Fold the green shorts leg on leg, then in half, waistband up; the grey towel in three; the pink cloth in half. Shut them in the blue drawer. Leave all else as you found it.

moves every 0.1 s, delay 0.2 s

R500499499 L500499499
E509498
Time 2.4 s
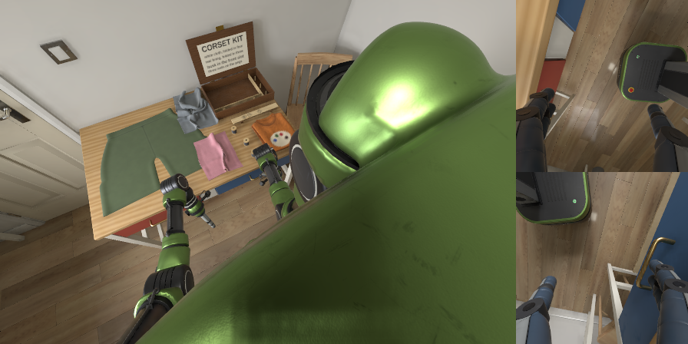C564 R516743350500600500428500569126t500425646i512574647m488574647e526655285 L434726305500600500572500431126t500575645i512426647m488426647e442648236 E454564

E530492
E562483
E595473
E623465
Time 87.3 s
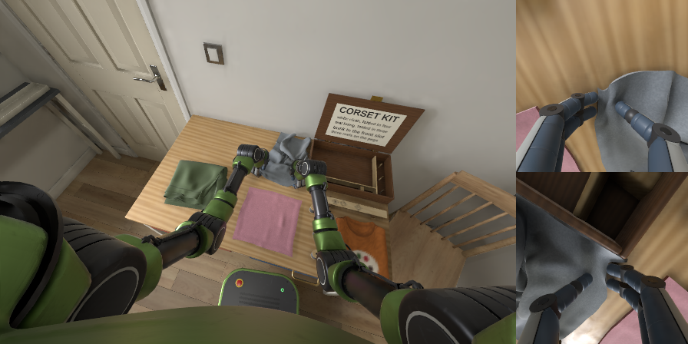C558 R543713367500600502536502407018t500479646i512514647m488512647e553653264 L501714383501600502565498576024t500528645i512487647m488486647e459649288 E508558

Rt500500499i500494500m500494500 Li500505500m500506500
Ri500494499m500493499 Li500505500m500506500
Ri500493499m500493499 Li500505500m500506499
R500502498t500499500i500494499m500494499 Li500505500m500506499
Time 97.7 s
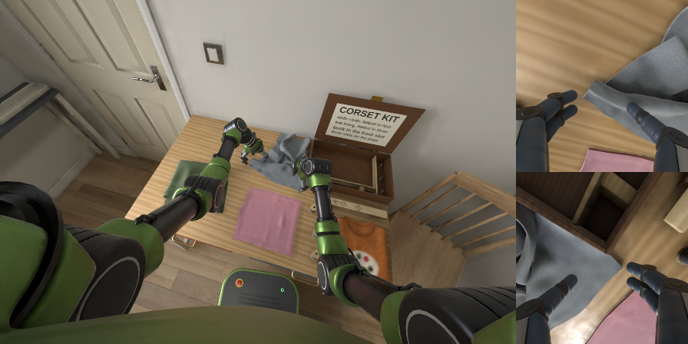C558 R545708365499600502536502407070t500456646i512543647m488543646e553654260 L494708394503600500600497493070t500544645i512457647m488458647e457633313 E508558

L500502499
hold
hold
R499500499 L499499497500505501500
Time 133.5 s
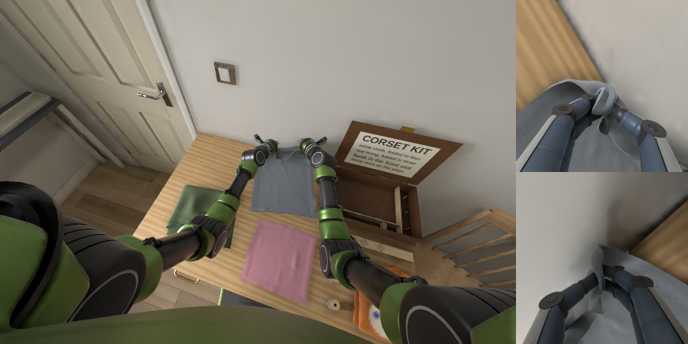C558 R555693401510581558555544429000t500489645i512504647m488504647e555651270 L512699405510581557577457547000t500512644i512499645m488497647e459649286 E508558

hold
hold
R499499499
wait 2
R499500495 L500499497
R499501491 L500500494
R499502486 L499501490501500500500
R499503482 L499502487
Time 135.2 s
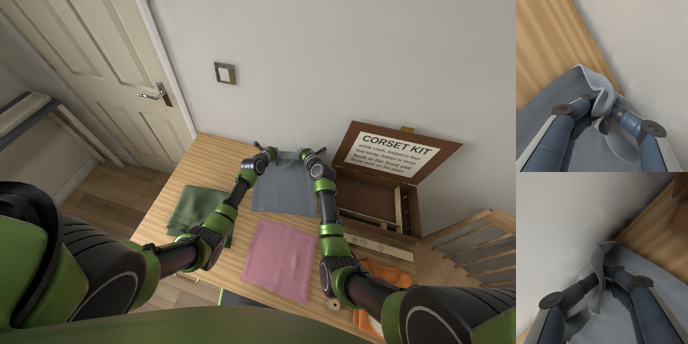C558 R554697390511581558555543429000t500489645i512504647m488504647e555654258 L512701397510580559576456547000t500512644i512499645m488497647e457652278 E508558

R499512482 L498508486
R499513482 L499508487
R498514483 L499508487
R498514484 L499509488
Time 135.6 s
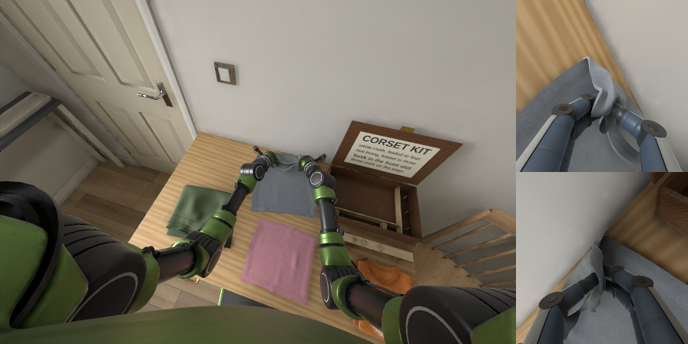C558 R554700384511581558556543429000t500489645i512504647m488504647e554656252 L511703393510580558576456547000t500512644i512500645m488497647e455654274 E508558

R498513486 L499508489
R499510489 L500506492
R499506493
hold
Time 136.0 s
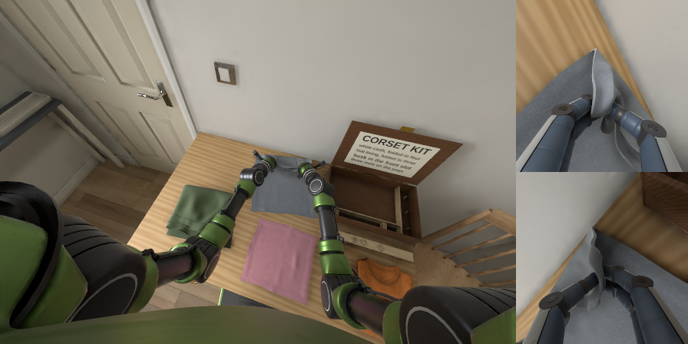C558 R553705379511581558555544429000t500489645i512504647m488504647e554656247 L511706389510580558576456547000t500512644i512500645m488497647e454655271 E508558

hold
hold
hold
hold
L499499499
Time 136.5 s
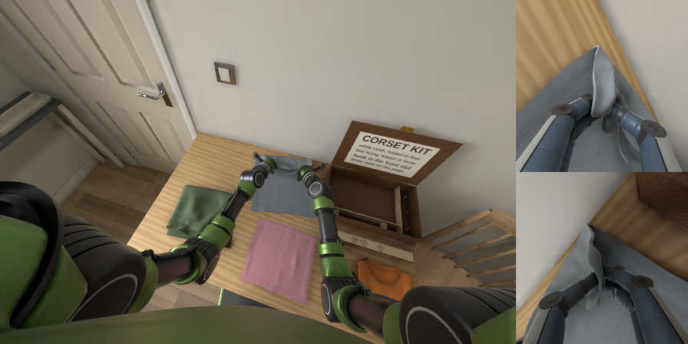C558 R553707377511581558555543429000t500489645i512504647m488504647e554657246 L511708388510581558576456547000t500512644i512500645m488497647e454655270 E508558

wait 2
R500499498t500521489i500484491m500484491 L499499498t500480490i500511494m500517490
R500499497500500501500t500505496i500501497m500501497 L498499496t500495496i500495499m500500496
R501499496t500486500i500518500m500518500 L498499495499501500500t500513501i500477502m500480499
R501499495t500479501i500525500m500525500 L498499495t500520501i500471502m500474499
R500499495t500477502i500526500m500526500 L498498496t500523502i500473502m500475500
R500500495t500487501i500515500m500515500 L499498496t500512501i500485500m500485500
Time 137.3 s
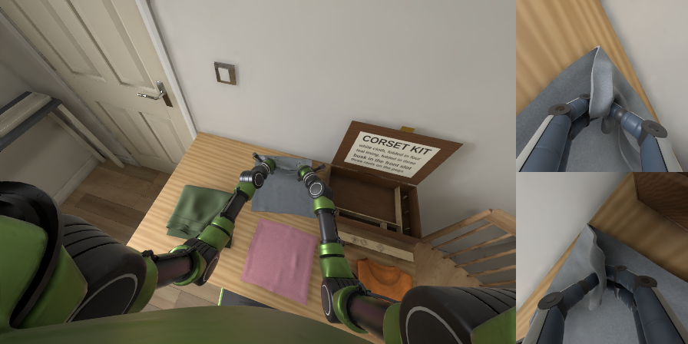C558 R553707376510581558555544429003t500488643i512508646m488508646e554657246 L511708387510581558576456547002t500512643i512494644m488492646e454655270 E508558

R500499496t500496500i500506500m500506500 L499498496i500495500m500494500
R500499496 L499498495t500499500m500499500
R500499496t500501500 L499499495t500499500
R500499495 L498499495
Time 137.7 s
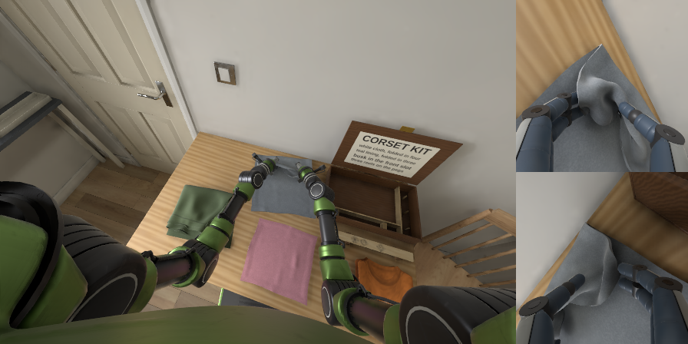C558 R553707375510581558555544429047t500467645i512531646m488531646e554657244 L510707386511581558577456547047t500533645i512469646m488469646e453655269 E508558

R501499493 L497499494
R503500491499500500500 L494499492
R505501487 L491500488499500501500
R506501483498500500500 L488501484498500501500
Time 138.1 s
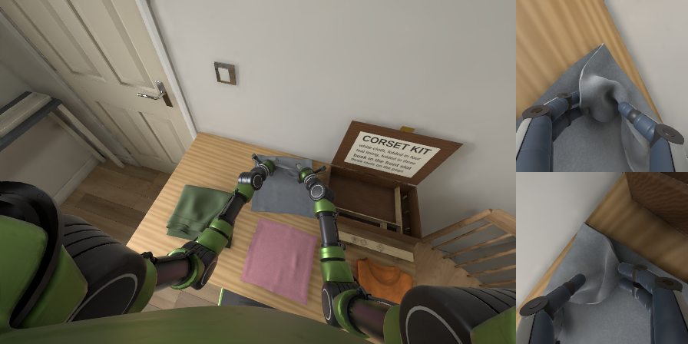C558 R554707373510581558555544429046t500468645i512531646m488531646e554657243 L510707384511581558577456547046t500532645i512470646m488469646e453655267 E508558

R507501481497500500500 L487501481497500501500
R507501481497500500500 L486501480497500501500
R507501480497500501500 L486500481497500501500
R507501480497500501500 L486500481497500501500
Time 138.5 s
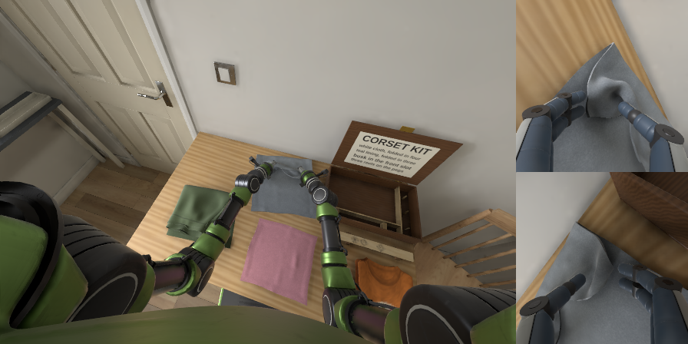C558 R556707369510582556555542428046t500468645i512531646m488531646e554657239 L506708380510582556577458548046t500532645i512470646m488469646e450656263 E508558

R507500481496500501500 L486500481496500501500
R507500481495500501500 L487500481495500500500
R506499482494500501500 L487500481495500500500
R505499483494500501500 L488499481494499501500
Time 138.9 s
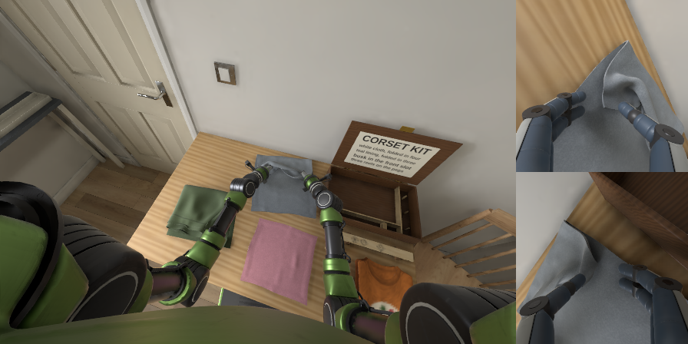C558 R558708362509584553555540427046t500468645i512531646m488531646e554657234 L502708374509584553577461549046t500532645i512470646m488469646e447657257 E508558

R502495486493500501500 L490495481493499501500
R501490489493500501500 L492490483492499501500
R500484492493500501500 L494484487493499501500
R500480494494500501500 L496481490494499501500
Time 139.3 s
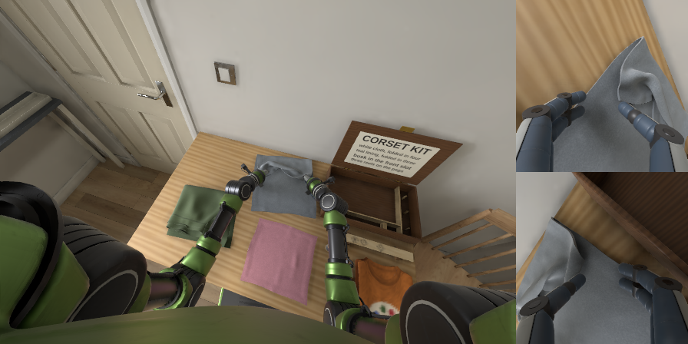C558 R560708357508588547554536424046t500468645i512531646m488531646e553657232 L498708367508588547577465553046t500532645i512470646m488469646e445657253 E508558

R500477496494500501500 L497478492494499501500
R500476497495500501500 L498477494495499500500
R500476498495500500500 L498477496495498500500
R500477498495500500500 L499477497496498500500
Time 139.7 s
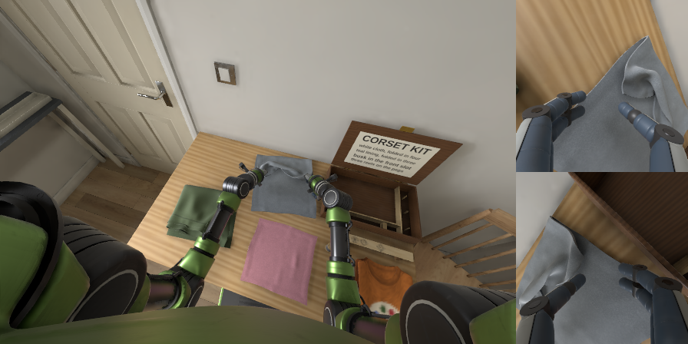C558 R560702354507591540554531422046t500468645i512531646m488531646e553657232 L496702363507591540577469556046t500532645i512470646m488469646e445657251 E508558

R499480499 L499480497496499501500
R499484499497500501500 L499485498
R499490499 L499491498498500500500
hold
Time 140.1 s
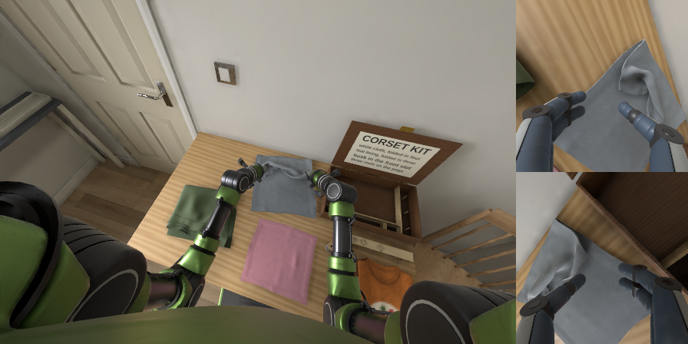C558 R560695354506593535554527420046t500468645i512531646m488531646e554657235 L496695362507593536576472559046t500532645i512470646m488469646e445657253 E508558

R500498499
hold
hold
R499500503499501500500t500505500i500495500m500495500 L502499503498500500500t500495500i500505500m500504500
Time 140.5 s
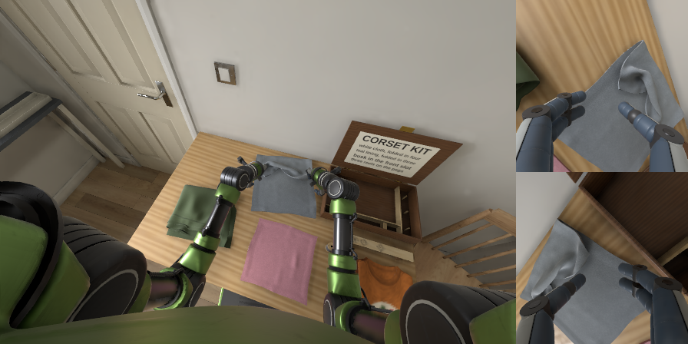C558 R560692354506594534554526420046t500468645i512531646m488531646e554657236 L495693362506594534576473559046t500532645i512470646m488469646e445657253 E508558

R498500507497502500500 L504499507497500501500
R497500512495503501500i500495500 L507500512494499501500t500495500i500505500m500504500
R496501517493504501500t500505500i500495500m500495500 L509501516492499501500t500495500i500505500m500504500
R496502519491505502500i500495500m500495500 L510502518491499501500t500495500i500505500m500504500
R495503520491505502500t500504500i500495500 L510503519491499501500t500495500i500505500m500504500
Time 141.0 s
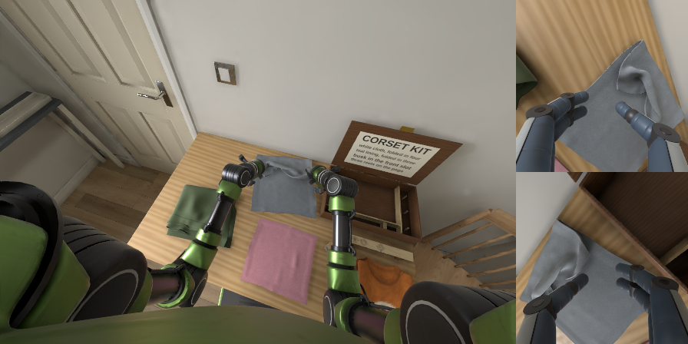C558 R559692356506595531552523418037t500473645i512527646m488527646e554657240 L497693364506595531576476560037t500527645i512474646m488472646e447657257 E508558

R495504520491506502500t500504500i500495500m500495500 L510504518491499501500t500495500i500505500m500504500
R495505519491506502500t500504500i500495500m500496500 L510504518491499501500t500495500i500505500m500504500
R496506519492505502500t500504500i500495500m500496500 L509505517491500501500t500495500i500505500m500504500
R496507519492505502500t500504500i500495500m500496500 L509506517492500501500t500495500i500505500m500504500
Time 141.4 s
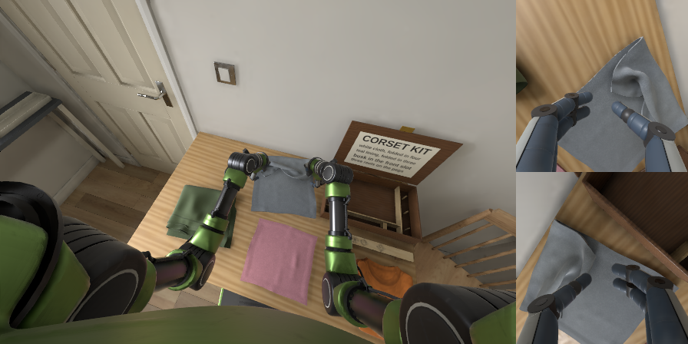C558 R558694362505598520547516413027t500477645i512521646m488522646e555656250 L500694370504598520576484563027t500522645i512479646m488477646e452655268 E508558

R496508519493505502500t500504500i500495500m500496500 L508507516492499501500t500495500i500505500m500504500
R496509519493505502500t500504500i500495500m500496500 L508508515492499501500t500495500i500505500m500504500
R497510518493505503500t500504500i500495500m500496500 L507510514493499502500t500495500i500505500m500504500
R497512517494505503500t500504500i500495500m500496500 L507512513494499502500i500504500m500504500
